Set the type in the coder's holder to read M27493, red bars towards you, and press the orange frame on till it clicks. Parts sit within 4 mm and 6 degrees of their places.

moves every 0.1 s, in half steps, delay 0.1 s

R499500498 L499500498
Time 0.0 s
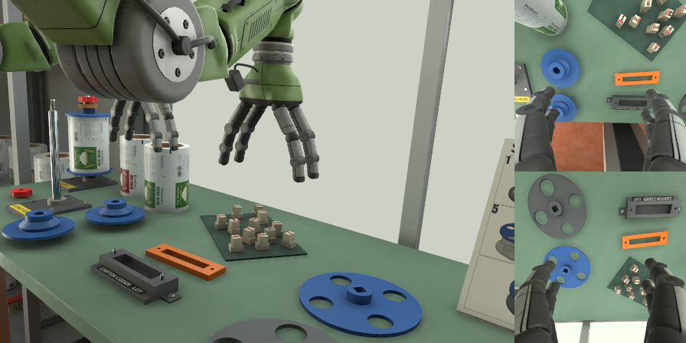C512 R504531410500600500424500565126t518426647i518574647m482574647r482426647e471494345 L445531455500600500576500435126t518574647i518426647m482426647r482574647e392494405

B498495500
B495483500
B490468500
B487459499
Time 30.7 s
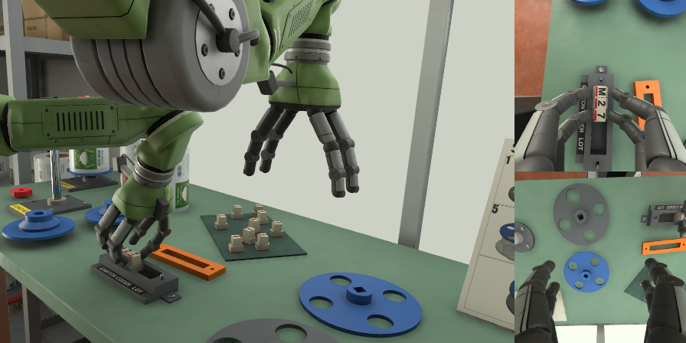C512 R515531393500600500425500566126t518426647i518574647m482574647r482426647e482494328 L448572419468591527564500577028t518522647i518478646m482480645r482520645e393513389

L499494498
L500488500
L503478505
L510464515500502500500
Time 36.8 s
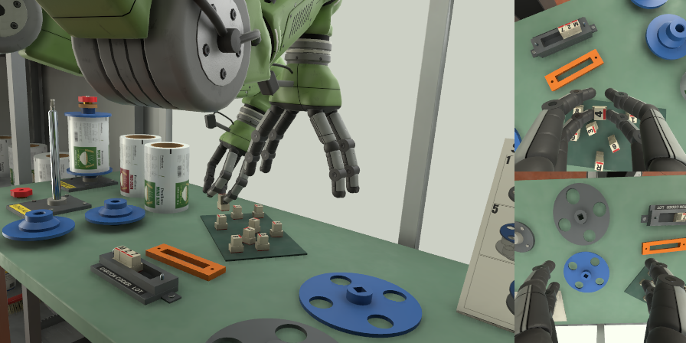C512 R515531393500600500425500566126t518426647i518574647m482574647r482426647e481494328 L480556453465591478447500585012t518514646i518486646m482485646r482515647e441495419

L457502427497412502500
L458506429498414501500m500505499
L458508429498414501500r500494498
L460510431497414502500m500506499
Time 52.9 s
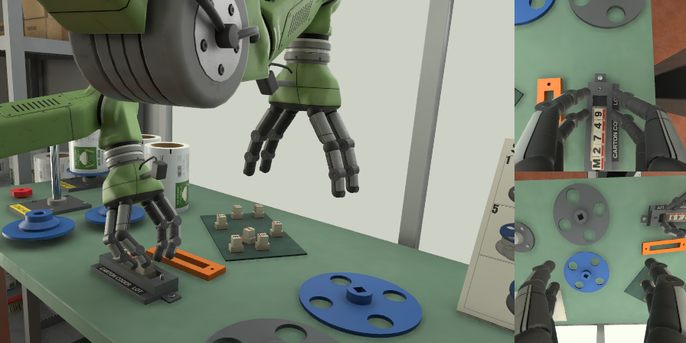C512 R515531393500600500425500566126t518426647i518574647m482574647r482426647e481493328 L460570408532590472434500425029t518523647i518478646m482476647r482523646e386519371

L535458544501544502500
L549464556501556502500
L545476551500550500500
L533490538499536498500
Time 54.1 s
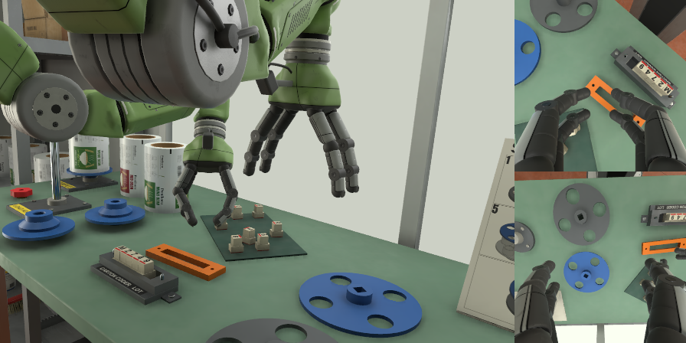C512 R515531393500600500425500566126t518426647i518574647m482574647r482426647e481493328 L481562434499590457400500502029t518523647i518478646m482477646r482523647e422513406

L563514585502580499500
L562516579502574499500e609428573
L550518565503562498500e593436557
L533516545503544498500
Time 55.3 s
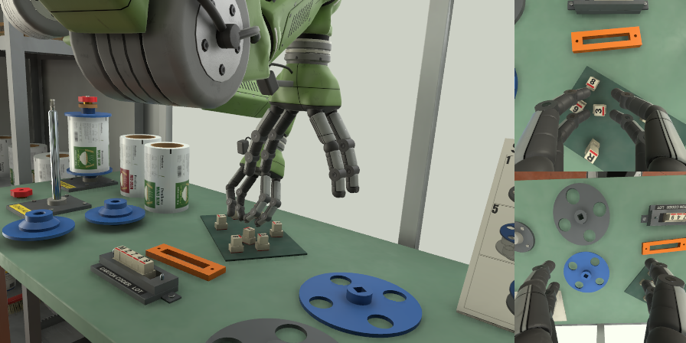C512 R515531393500600500425500566126t518426647i518574647m482574647r482426647e481493328 L497568457471591469427500568029t518523647i518478646m482477646r482523647e456492430

L500520500
L499518498
L499516498
L499510498
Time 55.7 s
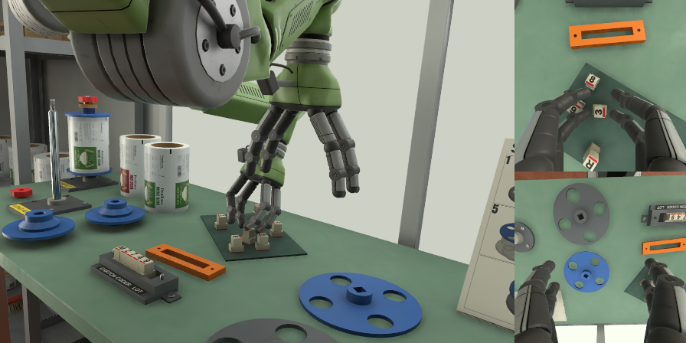C512 R515531393500600500425500566126t518426647i518574647m482574647r482426647e481493328 L497572457471591469427500568029t518523647i518478646m482477646r482523647e457492431

L497504499
L497500499
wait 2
Lt500495500i500504500m500505500r500495500
hold
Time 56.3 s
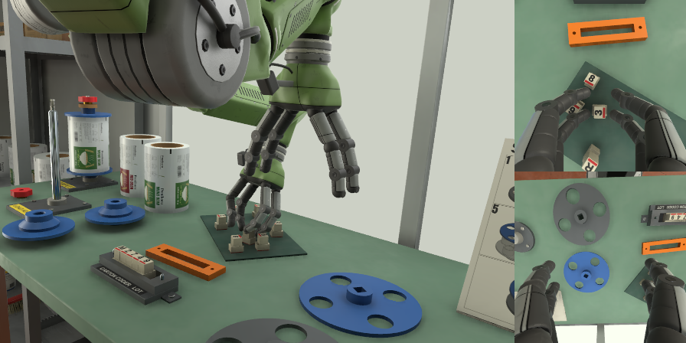C512 R515531393500600500425500566126t518426647i518574647m482574647r482426647e481493328 L497573457471591469427500568029t518523647i518478646m482477646r482523647e457493431

Lt500495500i500505500m500505500r500495500
Lt500495500i500505500m500505500r500495500
Lt500499500i500501500m500501500r500498500
Lt500496499i500506498m500506498r500493498
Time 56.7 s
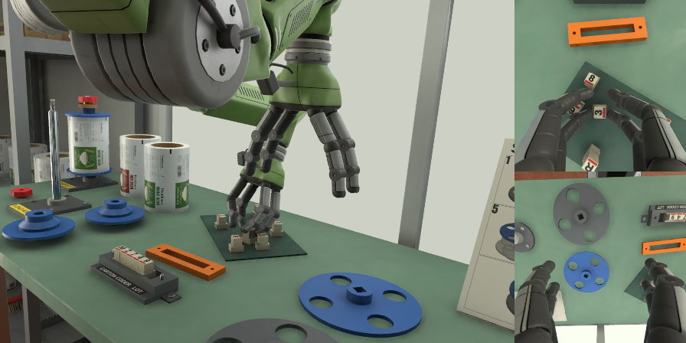C512 R515531393500600500425500566126t518426647i518574647m482574647r482426647e481493328 L497573457471591469427500568018t518517647i518483646m482483647r482517647e457493431

Lt500493497i500510496m500511496r500488495
Lt500491496i500512495m500513495r500486494
hold
Lt500497499i500504498
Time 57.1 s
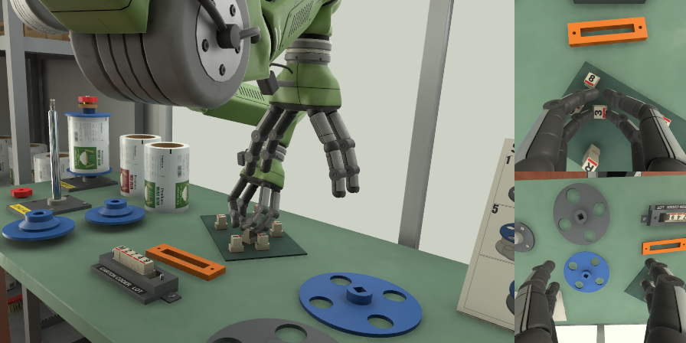C512 R515531393500600500425500566126t518426647i518574647m482574647r482426647e481493328 L497573457471591469427500568001t518509644i518492643m482485646r482514646e457493431

L499492498t500499500i500502500r500488496
L499484498t500502501i500498501m500508497r500492497
L499474498t500505502i500494503m500504499r500497499
L496464498t500506503i500492504m500501501r500500501
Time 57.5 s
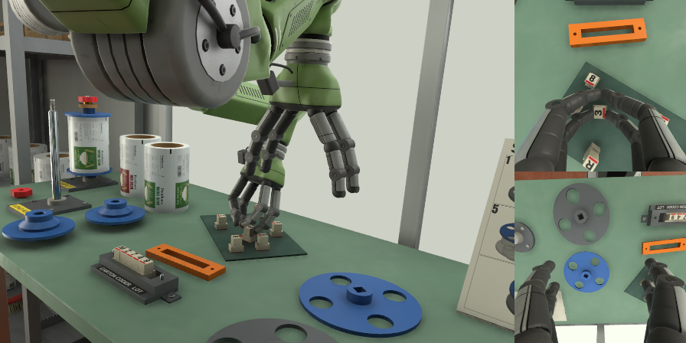C512 R515531393500600500425500566126t518426647i518574647m482574647r482426647e481493328 L498572457471591469427500568000t518508644i518494643m482485646r482514646e457492431

L492456491500494500500m500502501
L485454479498484501500
L472458459498468501500r500498500
L458466439500448500500m500503499
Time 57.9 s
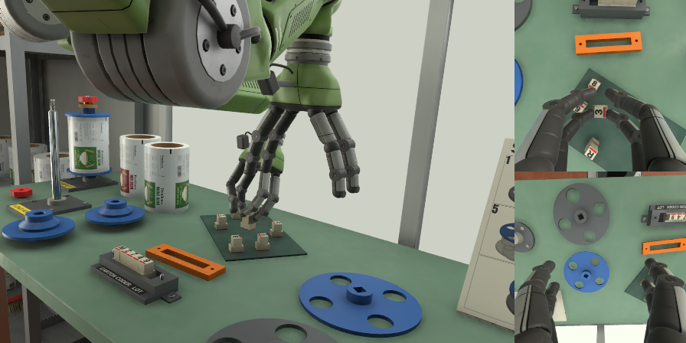C512 R515531393500600500425500566126t518426647i518574647m482574647r482426647e481493328 L496563455473591468423500564012t518514647i518486646m482484647r482516647e453492428

L445478421498432501500r500497499
L439488408498422501500m500503499
L436496403498418501500m500504499r500496499
L435502402498416501500r500496499
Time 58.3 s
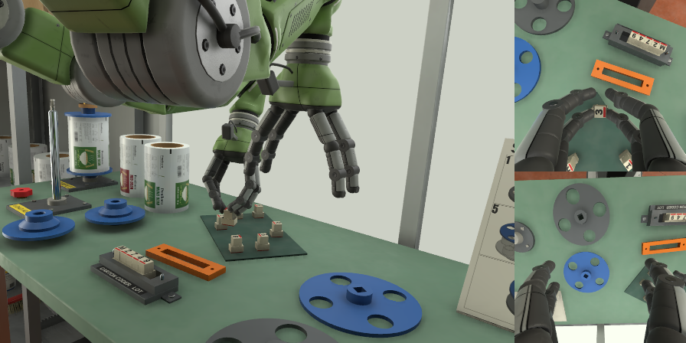C512 R515531393500600500425500566126t518426647i518574647m482574647r482426647e481493328 L487558440491591460403501524012t518514647i518486647m482485647r482516647e434503415

L435508402496414501500m500504498
L433512403496412501500r500495498
L436514408496418501500m500504498
L442516416497426499500
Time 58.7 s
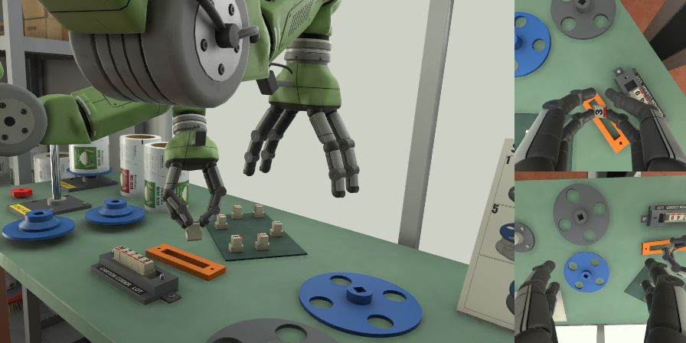C512 R515531393500600500425500566126t518426647i518574647m482574647r482426647e481493328 L474559420516591462407501462012t518514647i518486647m482485647r482516647e408519393

L453516433497440499500r500495498
L469514456497458499500m500505498
L483510475498476501500r500495498
L493506490
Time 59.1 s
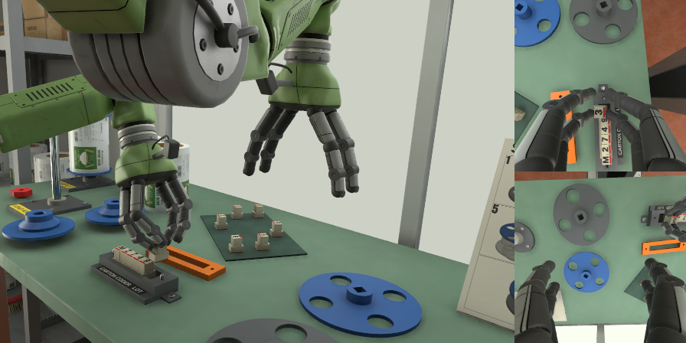C512 R514531392500600500425500566126t518426647i518574647m482574647r482426647e481493328 L465562406532590472432501427012t518514647i518486647m482485647r482515647e387519375

hold
Lm500506498r500494498
hold
hold
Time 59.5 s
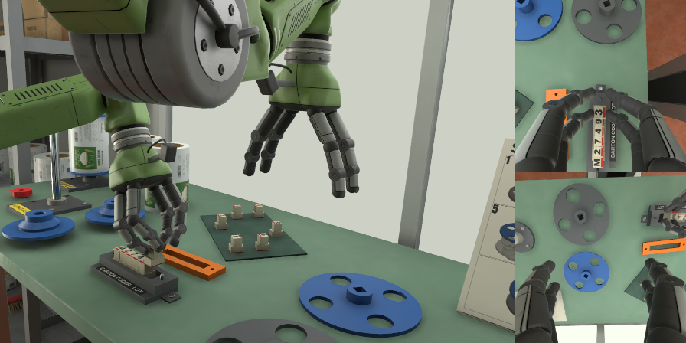C512 R515531393500600500425500566126t518426647i518574647m482574647r482426647e481493328 L464563405532591473435500424012t518514647i518486647m482485647r482515647e385519374

L494504502498502494500
L491504504498502489500
L494502502497502492500m500507499
L498500501r500493498
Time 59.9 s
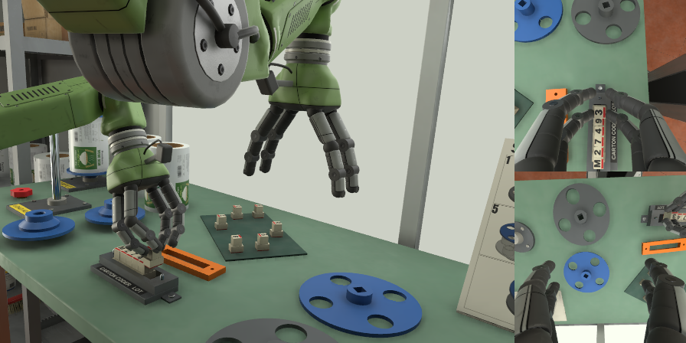C512 R515531393500600500425500566126t518426647i518574647m482574647r482426647e481493328 L463564405535589471435502424012t518514647i518486647m482485647r482515647e385518372

Lm500507498
L500500500
hold
L500500500m500507497
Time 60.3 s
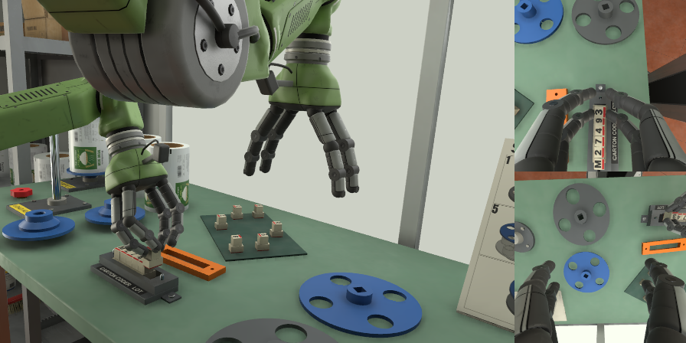C512 R515531393500600500425500566126t518426647i518574647m482574647r482426647e481493328 L463564406536588470434502425012t518514647i518486647m482485647r482515647e385519371

L500498500r500492497
L500492500
L500484500
L499488498
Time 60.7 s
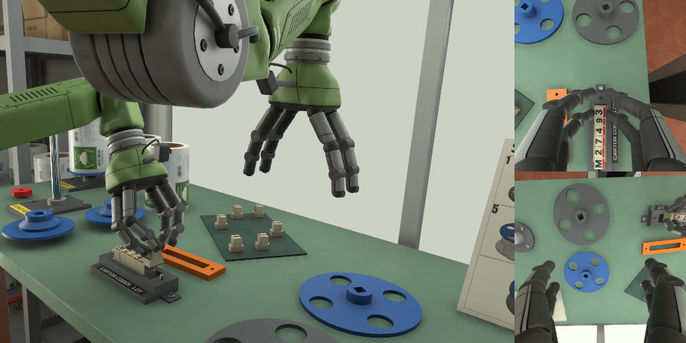C512 R515531393500600500425500566126t518426647i518574647m482574647r482426647e481493328 L463563406536588471434502425012t518514647i518486647m482485647r482515647e386519372

L499494498m500508497r500492497
hold
hold
Lr500491497
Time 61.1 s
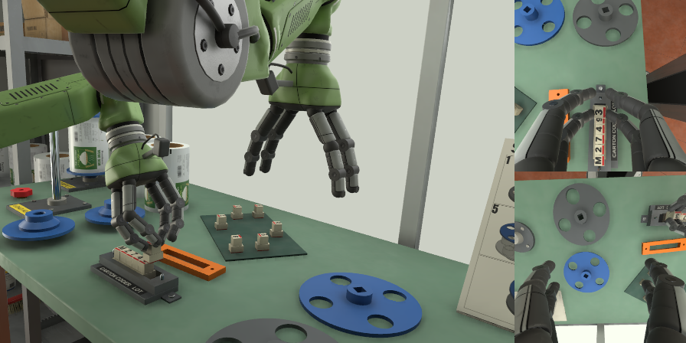C512 R515531393500600500425500566126t518426647i518574647m482574647r482426647e481493328 L463562406536588471434502425012t518514647i518486647m482485647r482515647e385519372

R499504498 L500498500
R499512498e500514500 Le502514503
R500522500e500524500 Le505524504
R500530500e500530500 Le506532505
R500532500e500532500 Lm500509497e506534505
